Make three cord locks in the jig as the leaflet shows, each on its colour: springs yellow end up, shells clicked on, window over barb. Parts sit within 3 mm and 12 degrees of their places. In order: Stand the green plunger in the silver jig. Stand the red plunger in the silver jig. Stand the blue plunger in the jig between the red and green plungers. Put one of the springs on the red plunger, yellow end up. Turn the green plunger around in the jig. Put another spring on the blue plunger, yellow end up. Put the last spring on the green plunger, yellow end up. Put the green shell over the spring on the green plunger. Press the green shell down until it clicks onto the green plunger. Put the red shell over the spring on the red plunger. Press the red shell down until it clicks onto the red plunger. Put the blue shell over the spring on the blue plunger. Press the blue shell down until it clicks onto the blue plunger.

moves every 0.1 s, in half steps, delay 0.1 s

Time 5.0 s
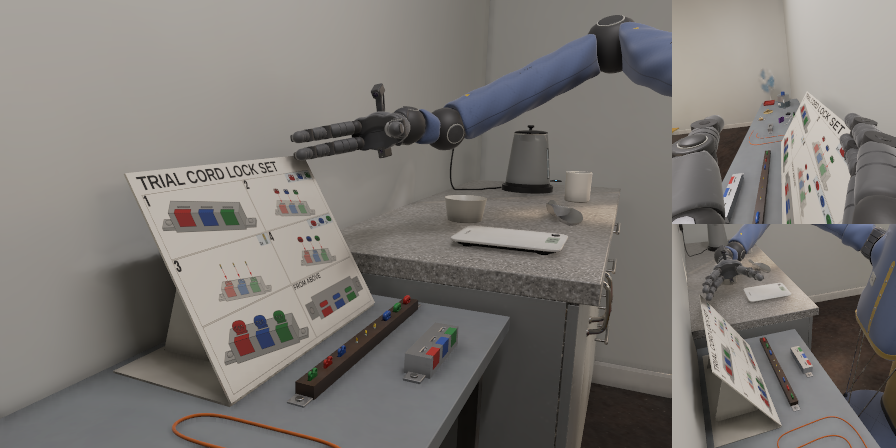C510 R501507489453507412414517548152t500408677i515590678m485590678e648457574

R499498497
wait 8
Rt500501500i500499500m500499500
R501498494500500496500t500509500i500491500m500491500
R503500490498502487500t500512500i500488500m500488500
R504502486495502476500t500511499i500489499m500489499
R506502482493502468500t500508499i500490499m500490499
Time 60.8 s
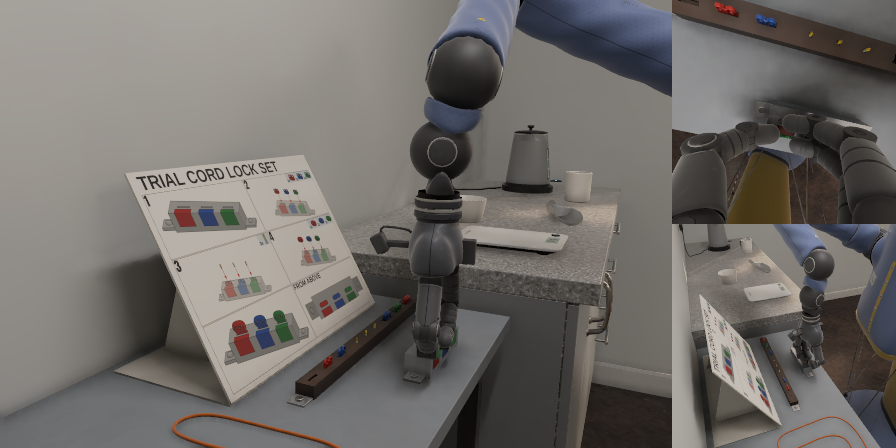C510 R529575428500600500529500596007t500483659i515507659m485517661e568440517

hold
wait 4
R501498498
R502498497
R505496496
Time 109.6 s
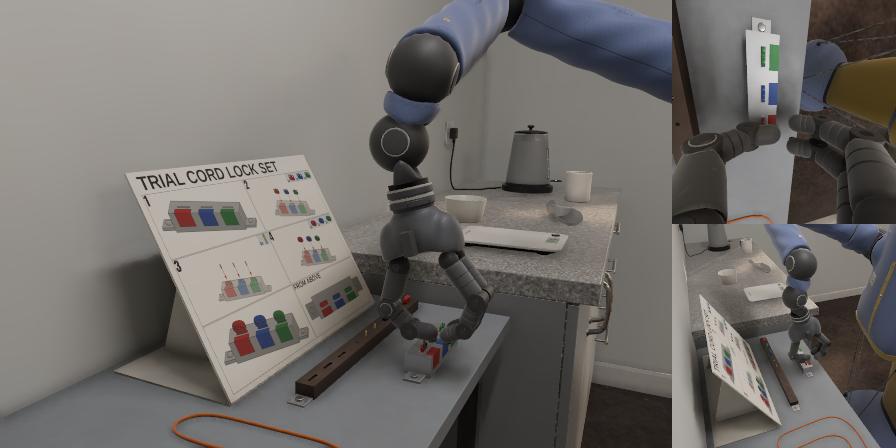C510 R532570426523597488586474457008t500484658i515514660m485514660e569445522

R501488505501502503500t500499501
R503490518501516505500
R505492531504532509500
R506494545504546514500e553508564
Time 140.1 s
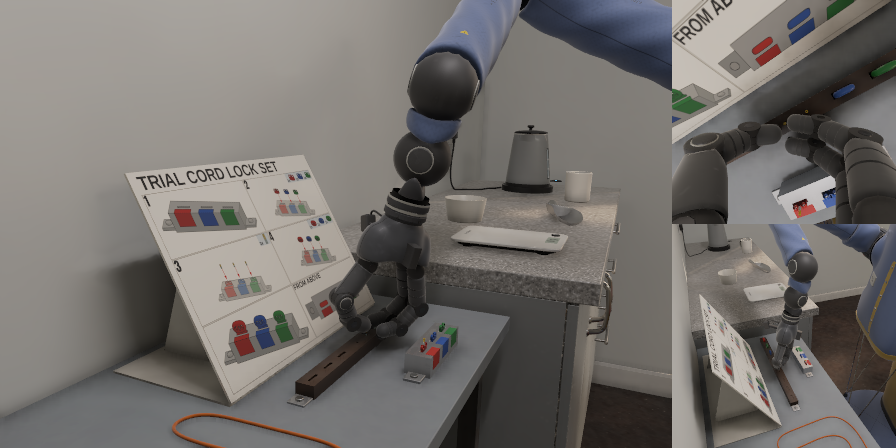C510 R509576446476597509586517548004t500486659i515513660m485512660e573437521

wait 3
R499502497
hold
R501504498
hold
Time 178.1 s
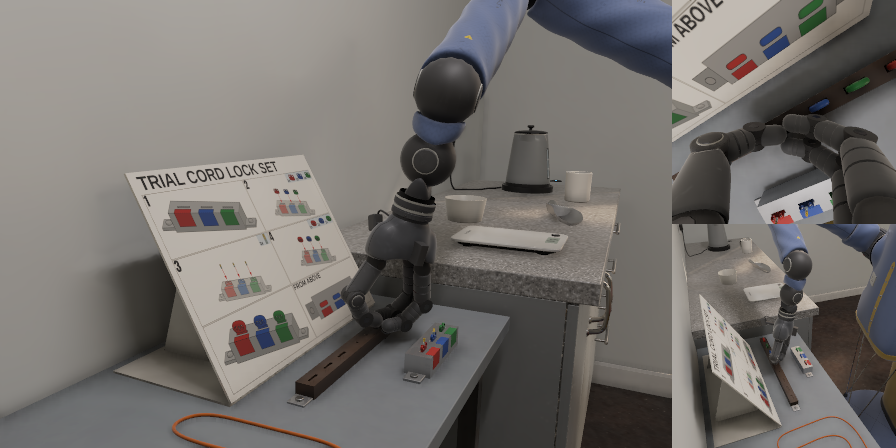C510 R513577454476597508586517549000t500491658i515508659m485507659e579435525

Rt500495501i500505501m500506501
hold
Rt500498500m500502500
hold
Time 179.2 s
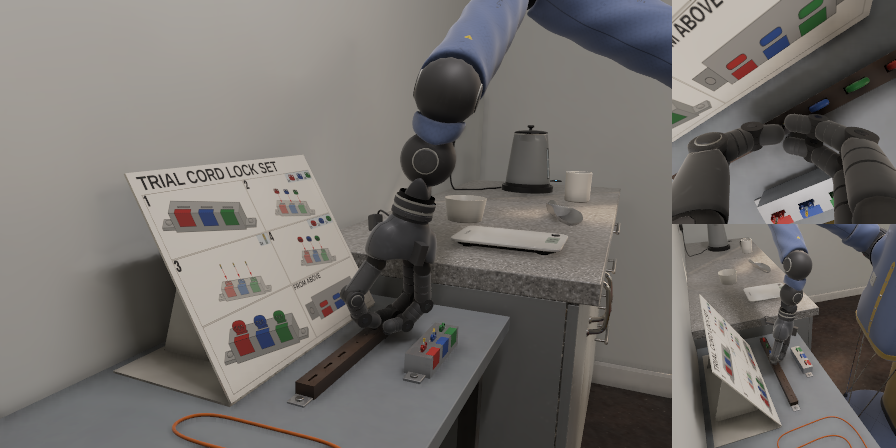C510 R513577454476597508586517549000t500490659i515509660m485509660e579435525

Rt500501499i500499499m500498499
Rt500501499i500499499
hold
hold
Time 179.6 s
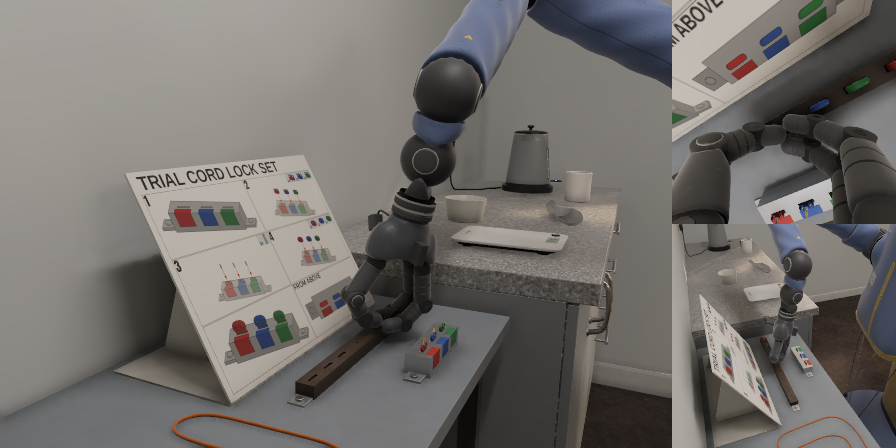C510 R513577454476597508586517549000t500491658i515508659m485507659e579435525

hold
Rt500498500i500502500m500503500
Rt500495501i500505501m500505501
Rt500495501i500505501m500506501
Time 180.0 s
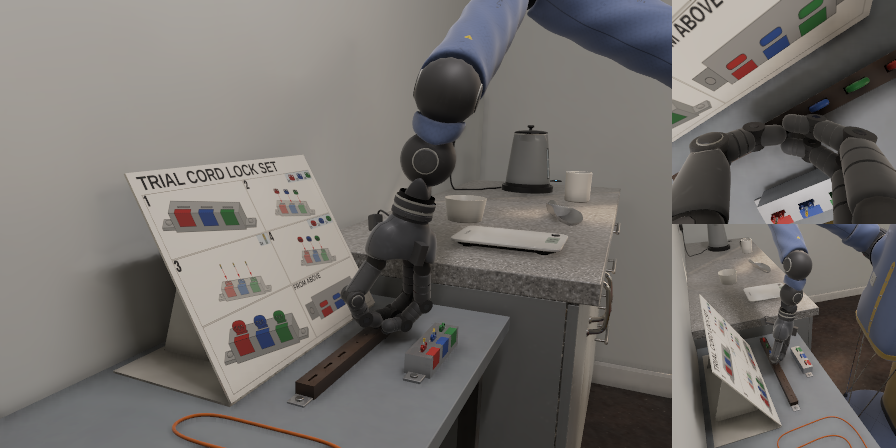C510 R513577454476597508586517549000t500490658i515508659m485508659e579435525

hold
Ri500502500m500502500
R500498496t500499500
R500498496502502501500
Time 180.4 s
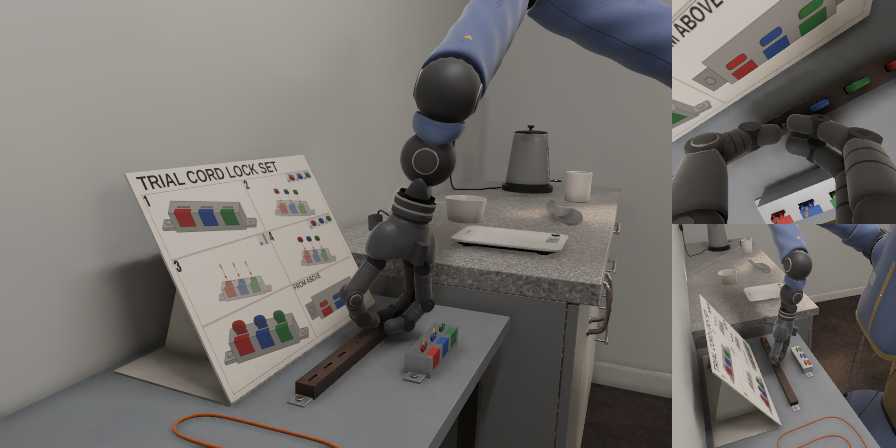C510 R513577454476597508586517549004t500486658i515512660m485513660e579435525

R500498496503502502500
hold
R499500497
hold
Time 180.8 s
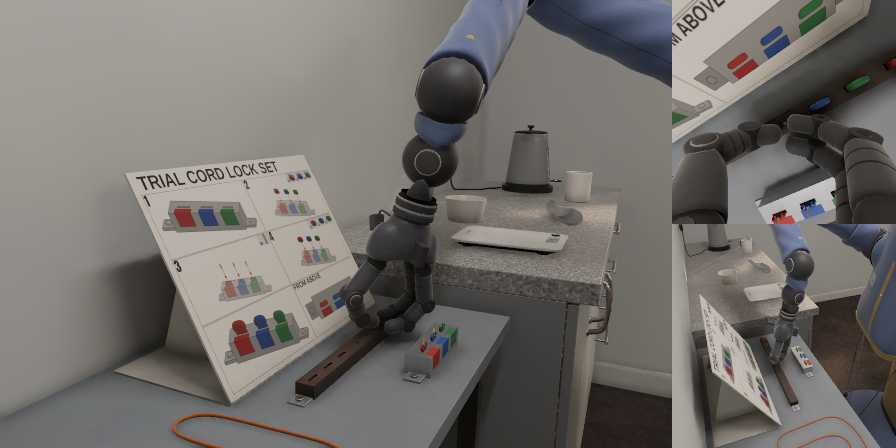C510 R513577453476596510586517548005t500486658i515513660m485513660e578434524

hold
R501498498
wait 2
R498498499
R495498501
hold
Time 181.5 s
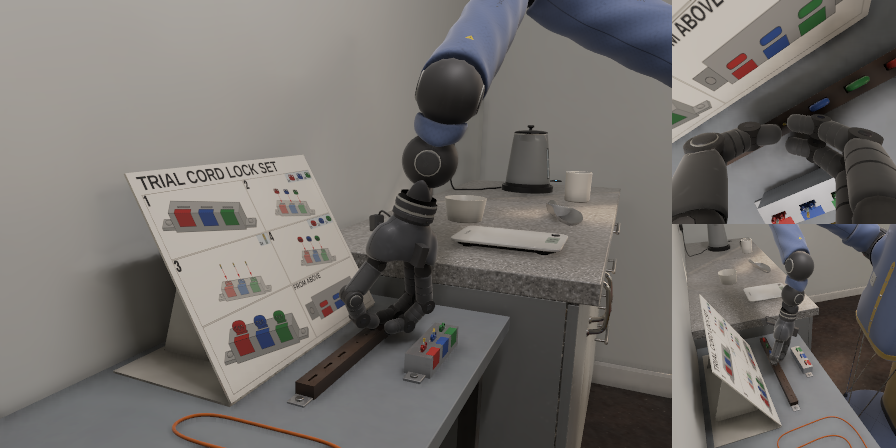C510 R513577454476596510586517548005t500486658i515513660m485513660e578435524

hold
hold
Rt500504500i500496500m500496500
Rt500505500i500495500m500495500
Ri500495500m500498500
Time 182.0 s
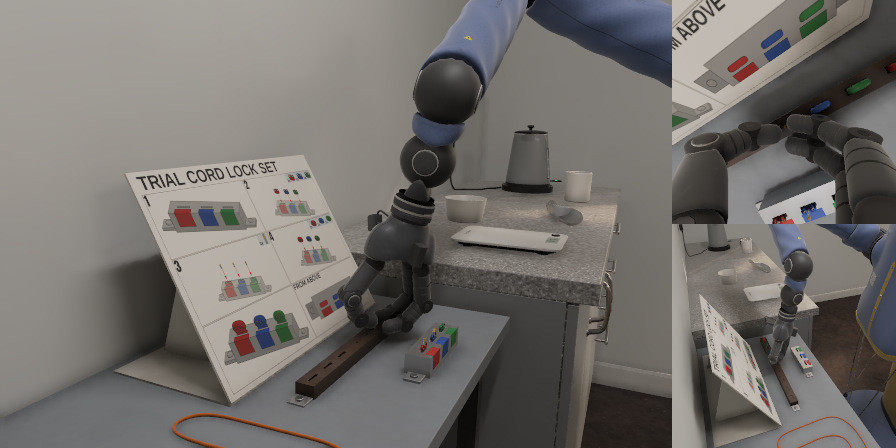C510 R512577454476596510586517548002t500487658i515511660m485512660e578435524

Rt500499500i500500499m500499499
Rt500499499i500500499m500498498
hold
Rt500502500i500499500m500497499
Rt500501500
Rt500501500
hold
Rt500499500i500501500m500498499
Rt500497500i500503500m500500499
Rt500496501i500505501m500502500
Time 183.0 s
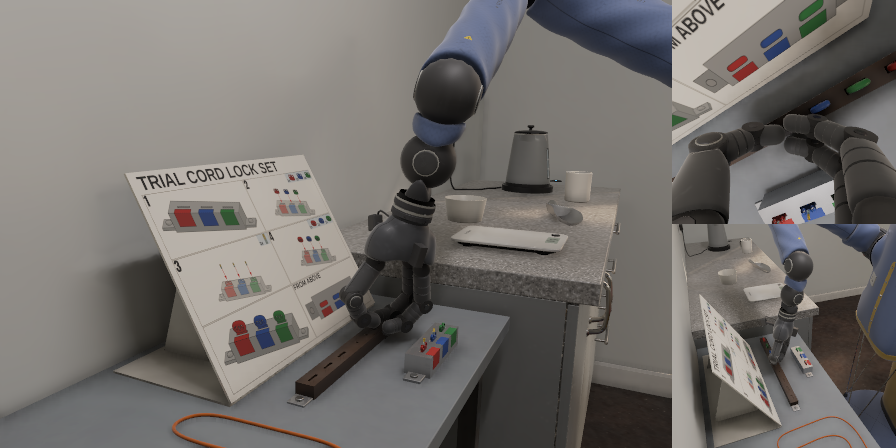C510 R512577454476596510586517548000t500490658i515509659m485511661e578435524

hold
Rm500502500
Rt500499500i500501500m500501499
R502496497500498500500
R505496496497498501500
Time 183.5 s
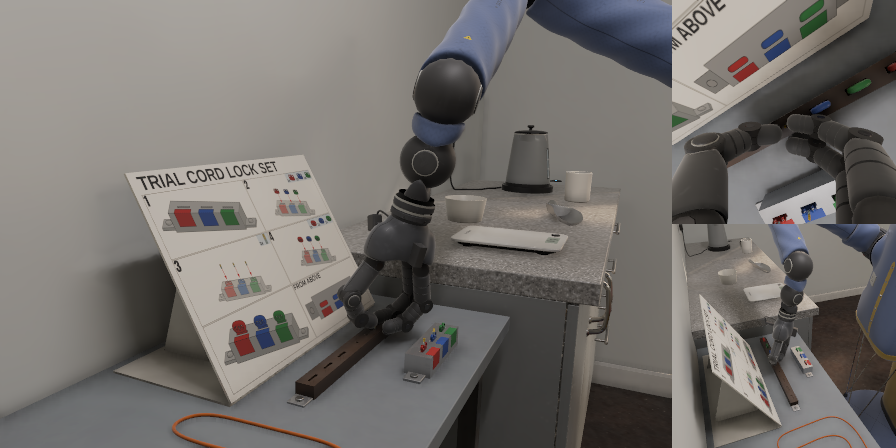C510 R512577454476596510586517548004t500486659i515513660m485513660e578435524

R505496496e508498507
Re503498502
R500498496
R502502497
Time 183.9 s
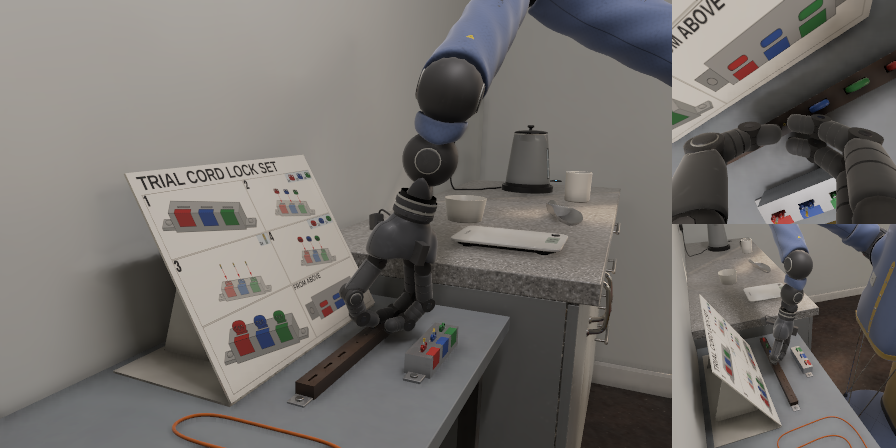C510 R513576454475596508585518549005t500486658i515513660m485513660e579434525

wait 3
R499498497
hold
hold
R499496497501500498500
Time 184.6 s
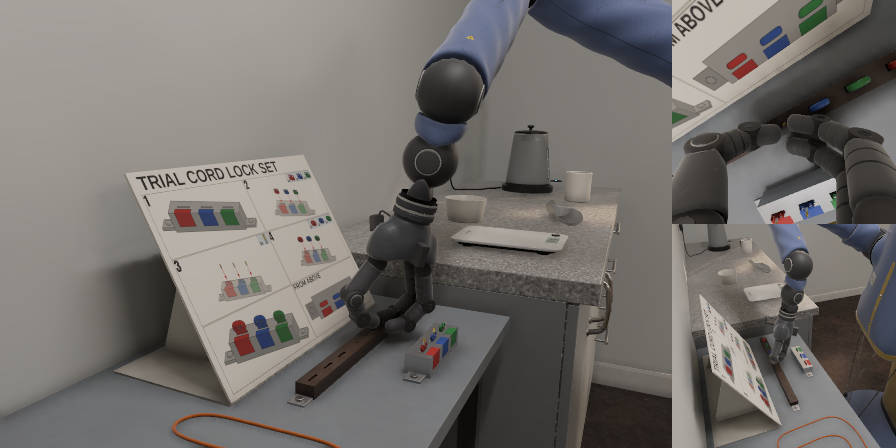C510 R513577454475597508585518549005t500486658i515513660m485513660e579434525

R499496497502502497500
hold
R499500497
hold
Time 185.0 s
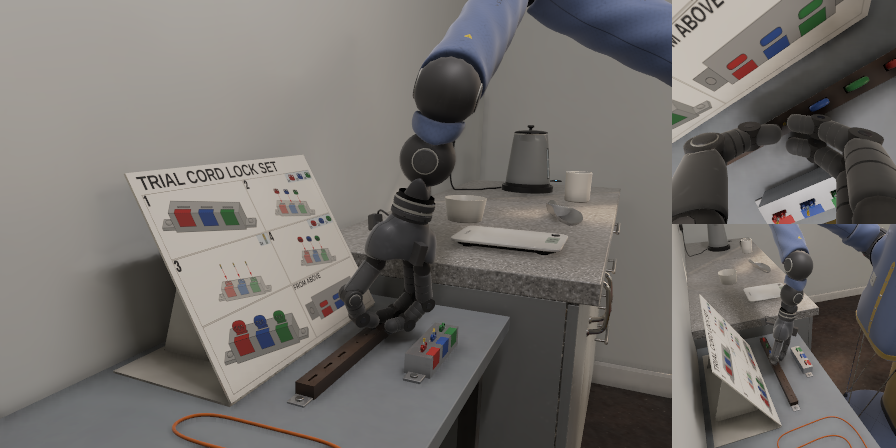C510 R513577453477597509586516548005t500486658i515513660m485513660e578434524

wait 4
Rt500505500i500495500m500496500
hold
Rt500505500i500495500m500496500
Rt500501500i500499500m500499500
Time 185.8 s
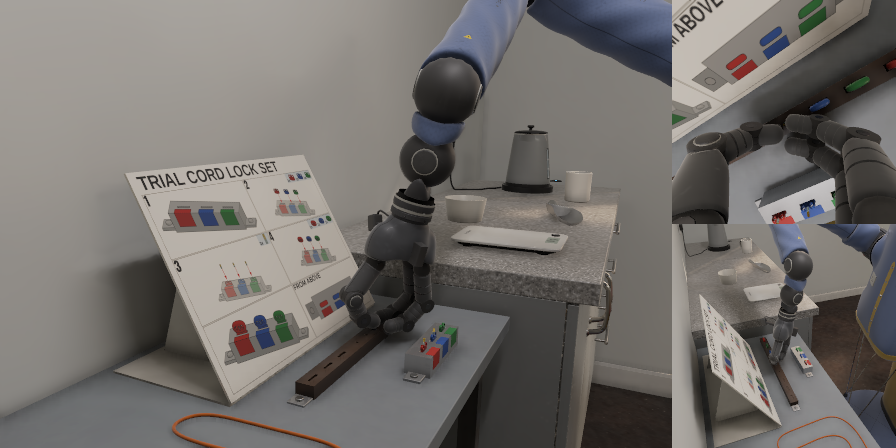C510 R513577454477597509586516548000t500489659i515510660m485511660e578434524

Rt500501499i500499499m500499500
Ri500499499
hold
Rm500499500
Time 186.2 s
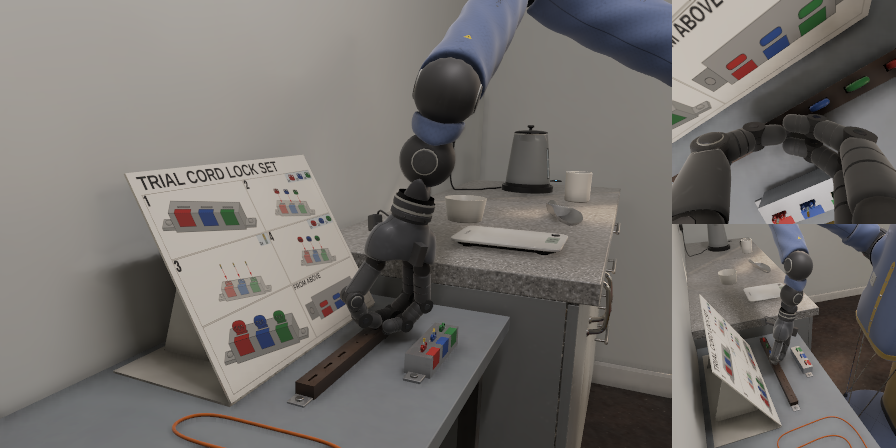C510 R513577454477597509586516548000t500491658i515508659m485509660e578434524

hold
hold
Rt500498500i500502500m500502500
Rt500495501i500505501m500504501
Rt500495501
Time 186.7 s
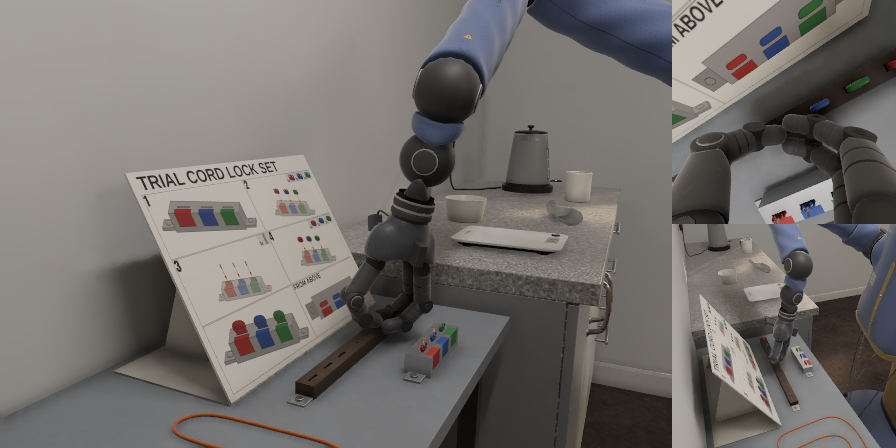C510 R513577454477597509586516548000t500491658i515508659m485509660e578434524

Rt500496501
Ri500502500m500502500
hold
hold
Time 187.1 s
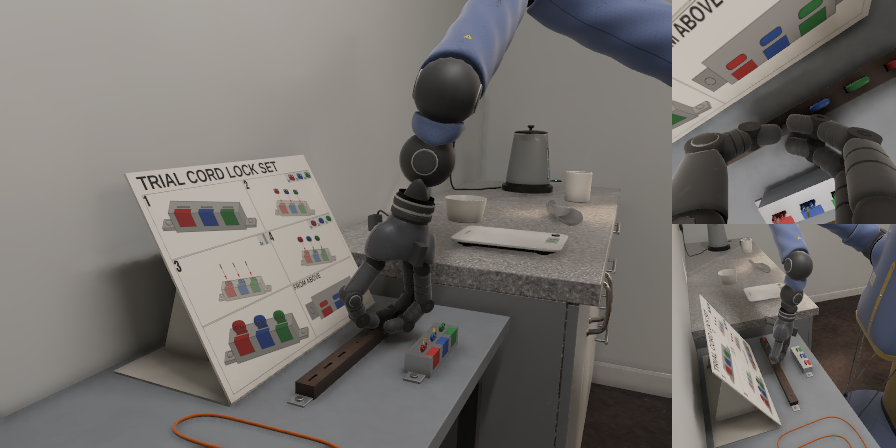C510 R513577454477597509586516548004t500486659i515512660m485512660e578434524

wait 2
Rt500505500i500495500m500495500
hold
Rt500505500i500495500m500495500
Rt500501499i500499499m500499499
Rt500501499i500499499m500499499
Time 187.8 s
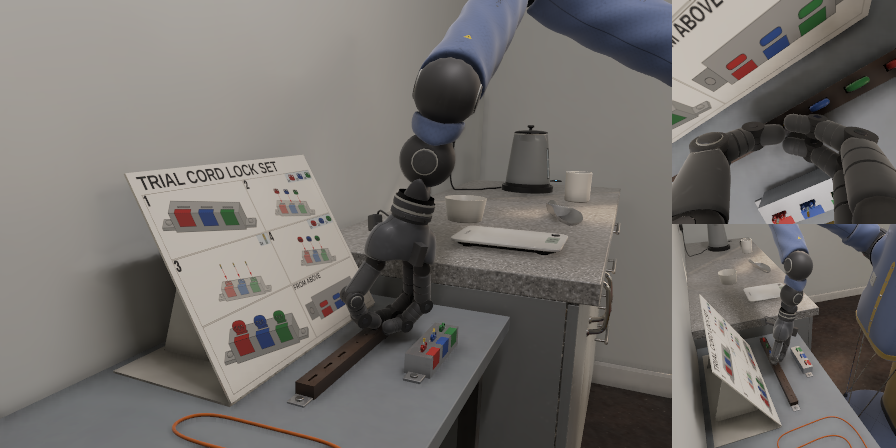C510 R513577454477597509586516548000t500490659i515509660m485509660e578434524

Rt500501499i500499499m500499499
Ri500499500
hold
hold
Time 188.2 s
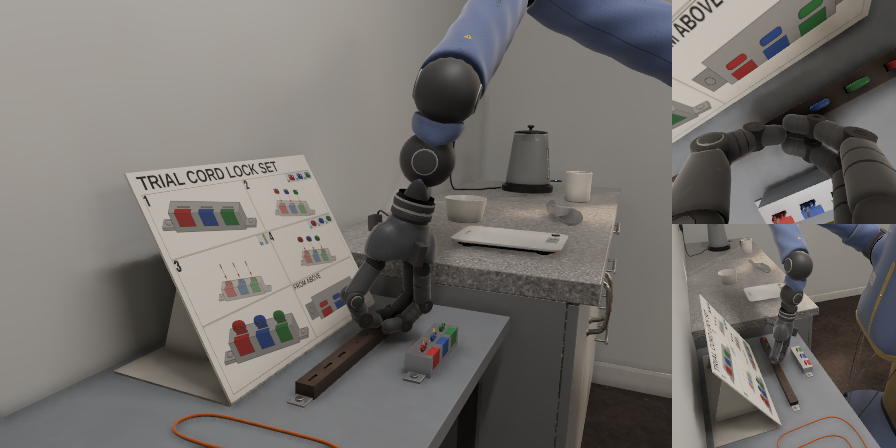C510 R513577454477597509586516548000t500491658i515508659m485508659e578434524

hold
Rt500498500i500502500m500502500
Rt500495501i500505501m500504501
Rt500494501i500505501m500505501
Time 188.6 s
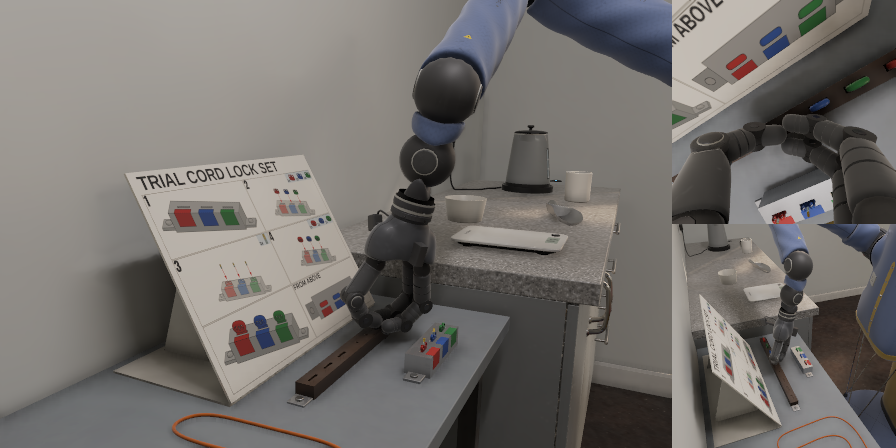C510 R513577454477597509586516548000t500491658i515508659m485508659e578434524

hold
Rt500498500i500502500
hold
R501496498501498503500
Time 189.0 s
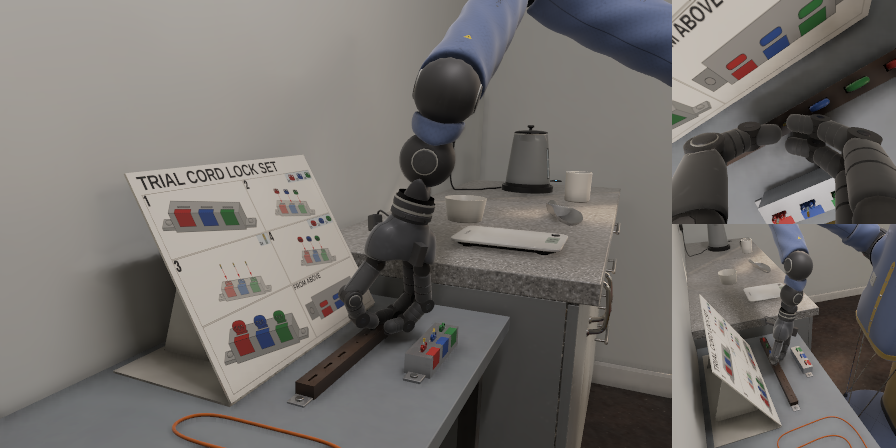C510 R513577454477597509586516548004t500485659i515512660m485512660e578434524

hold
R501498498502498501500
R499500497
hold
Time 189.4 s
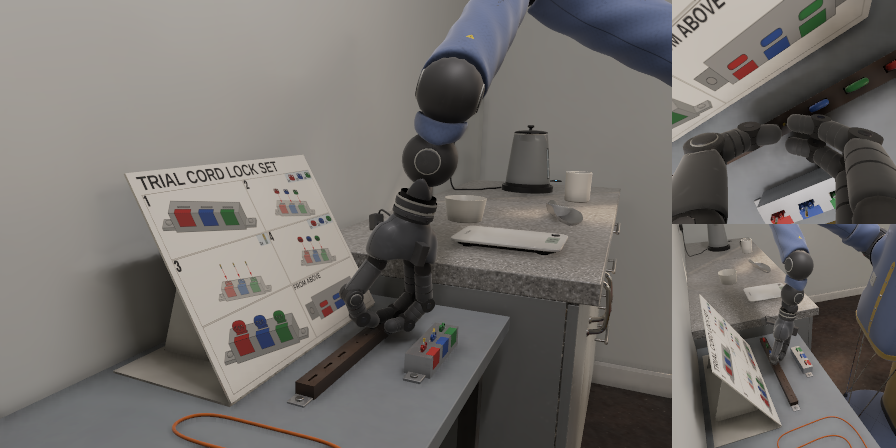C510 R513577454476596509585517549005t500485659i515513660m485513660e578434524

hold
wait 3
R501498498497502501500
R501496498
R501498498498502499500
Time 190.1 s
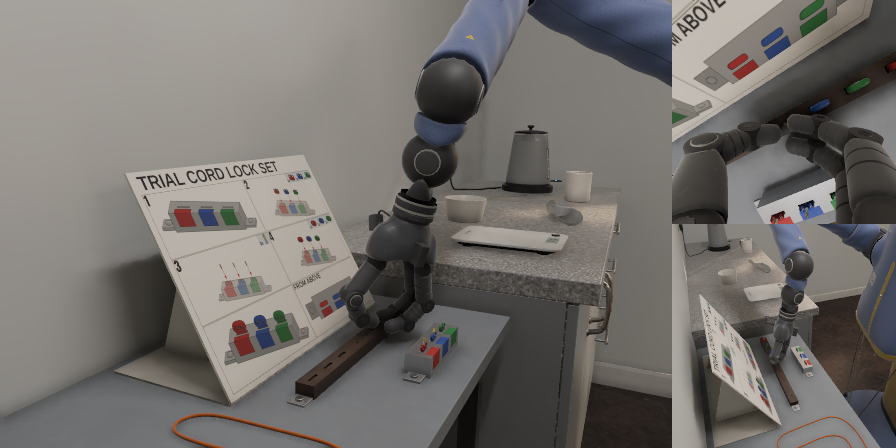C510 R513577454475597509585517549005t500485659i515513660m485513660e578434524

hold
hold
hold
hold
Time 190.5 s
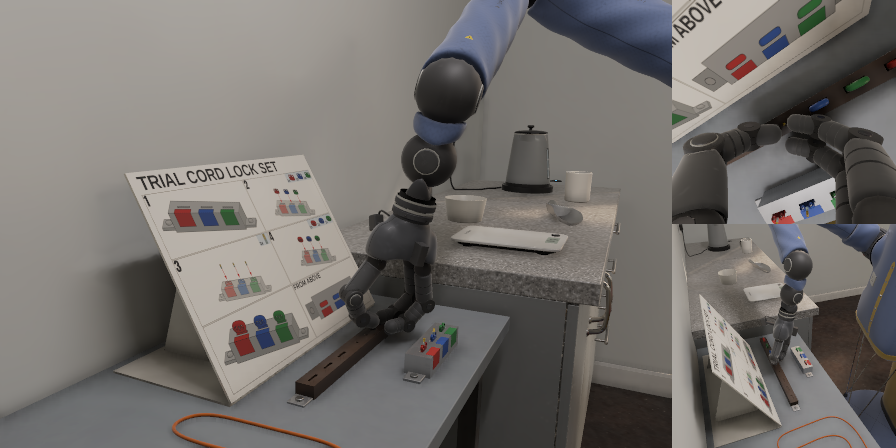C510 R513577454476597508586517548005t500485659i515513660m485513660e579435525

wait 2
Rt500505500i500495500m500495500
hold
Rt500505500i500495500m500495500
Rt500501499i500499499m500499499
Rt500501499i500499499m500498499
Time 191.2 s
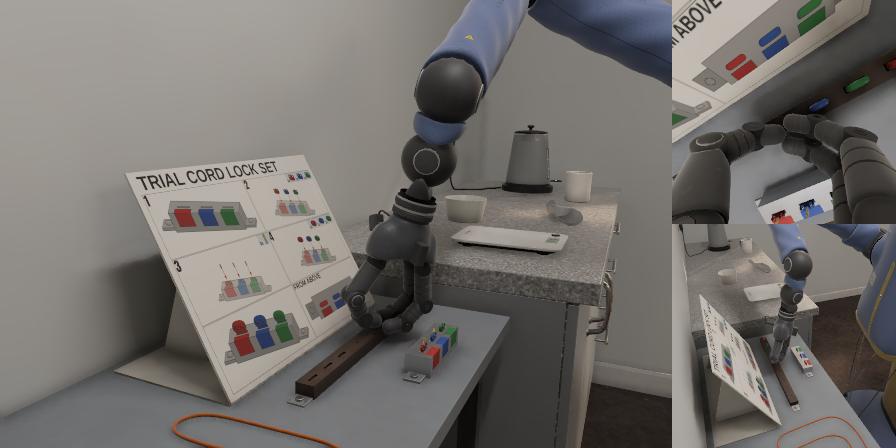C510 R513577454476597508586517548000t500490658i515508660m485508660e579435525

Rt500501499i500499499
hold
hold
hold
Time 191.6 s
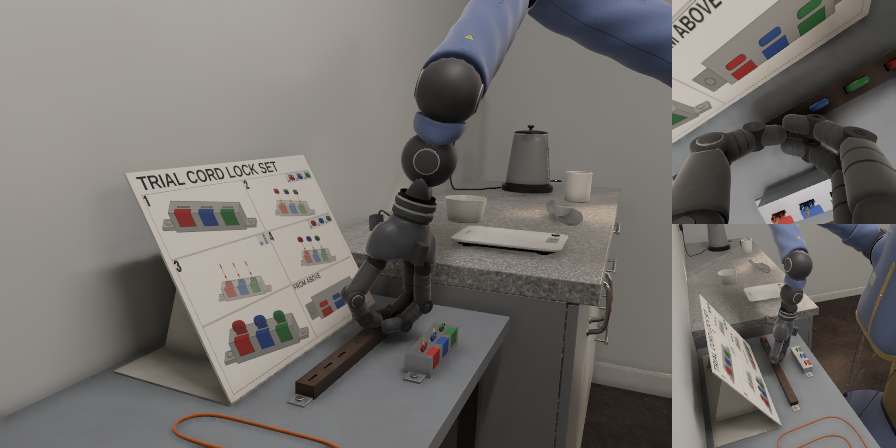C510 R513577454476597508586517548000t500491658i515507659m485507659e579435525

Rt500498500i500502500m500503500
Rt500495501i500505501m500505501
Rt500495501i500505501m500506501
hold
Ri500502500m500502500
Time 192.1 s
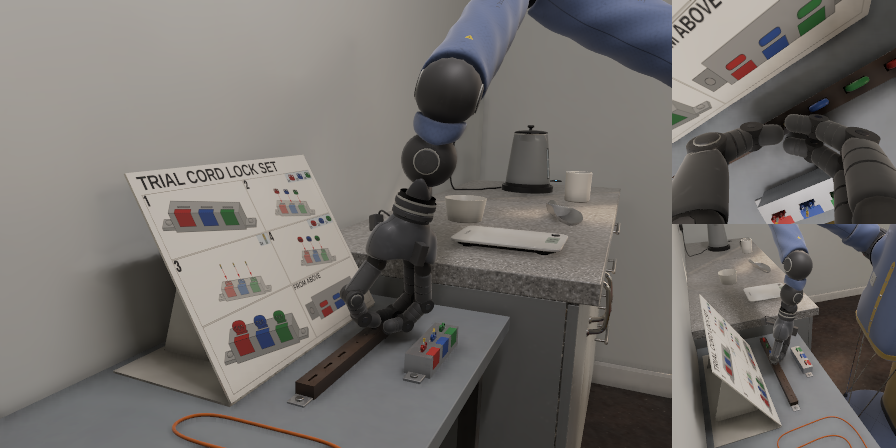C510 R513577454476597508586517548001t500487658i515511660m485511660e579435525

hold
R499498497503498499500
hold
hold
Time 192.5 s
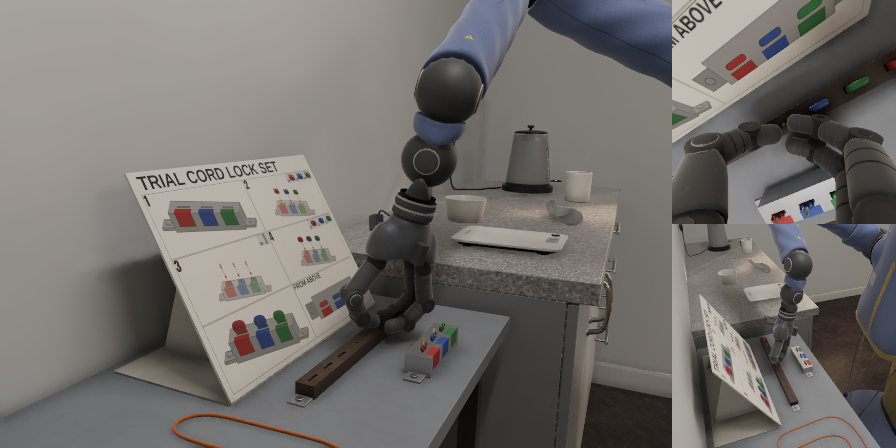C510 R513577454476597509586517549004t500486658i515513660m485513660e578434525

hold
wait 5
Rt500505500i500495500m500495500
hold
Rt500505500i500495500m500495500
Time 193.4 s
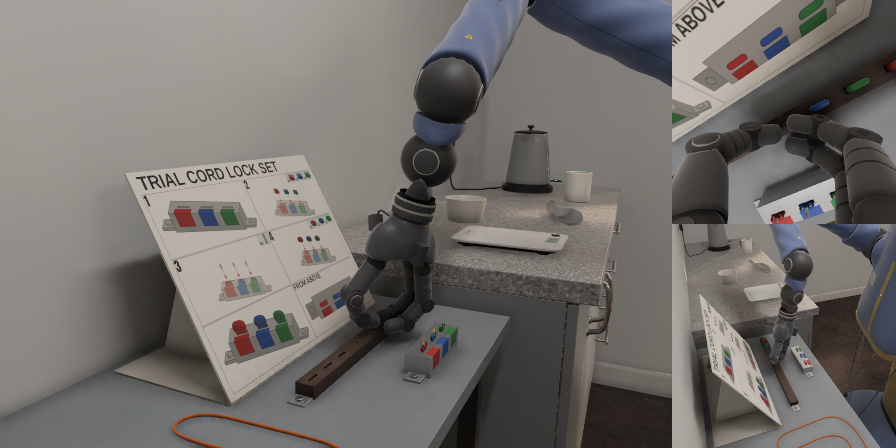C510 R513577454476597509586516549000t500488659i515511660m485511660e578434524

Rt500501499i500499499m500499499
Rt500501499i500499499m500499499
Ri500499499m500499499
hold
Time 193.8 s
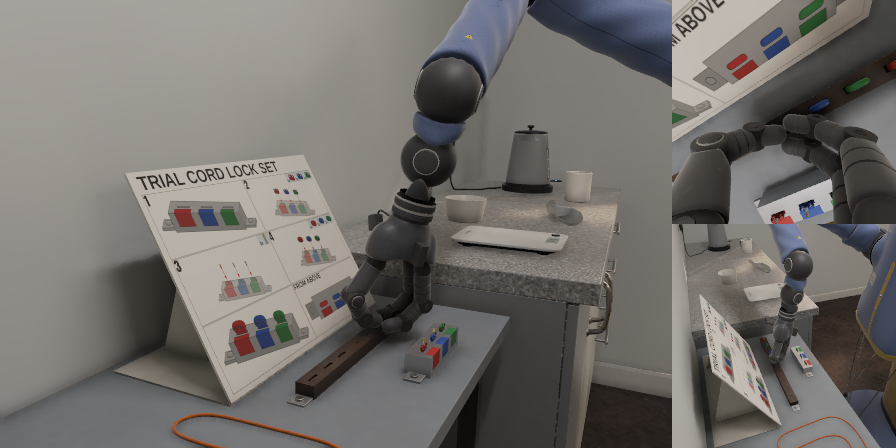C510 R513577454476597509586516549000t500491658i515508659m485508660e578434524

hold
Rt500498500i500502500m500502500
Rt500495501i500505501m500505501
Rt500494501i500505501m500506501
